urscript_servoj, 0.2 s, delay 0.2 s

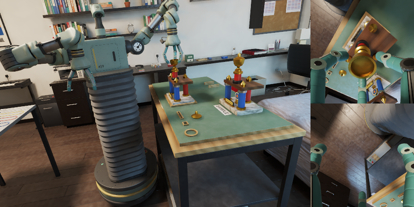R joints 96 38 -74 130 -119 127 139, 354 -147 233, 0 0 -100, 0 100 0, 142, tips 0 -82 147, 71 41 147, -71 41 147. L joints 4 133 -4 129 -76 78 151, 298 385 282, 0 0 -100, -82 58 0, 61, tips 0 38 146, 33 -19 147, -33 -19 147. Torso joints 385. Base. Camera 1349 -89 463, -89 27 -37, 33 94 -10
servoj([1.6673, 0.6674, -1.2950, 2.2749, -2.0774, 2.2145, 2.4336]) # right
rq_move(0) # right
set_thumb([0.000, -0.082, 0.147]) # right
set_index([0.071, 0.041, 0.147]) # right
set_middle([-0.071, 0.041, 0.147]) # right
servoj([0.0687, 2.3157, -0.0619, 2.2553, -1.3222, 1.3562, 2.6394]) # left
rq_move(146) # left
set_thumb([0.000, 0.038, 0.146]) # left
set_index([0.033, -0.019, 0.147]) # left
set_middle([-0.033, -0.019, 0.147]) # left
set_torso([0.385])
set_base([0.000, 0.000, 0.0000])

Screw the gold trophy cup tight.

servoj([0.0670, 2.3136, -0.0647, 2.2552, -1.3253, 1.3537, 2.6395]) # left
rq_move(163) # left
set_thumb([0.000, 0.034, 0.147]) # left
set_index([0.028, -0.016, 0.147]) # left
set_middle([-0.028, -0.016, 0.147]) # left
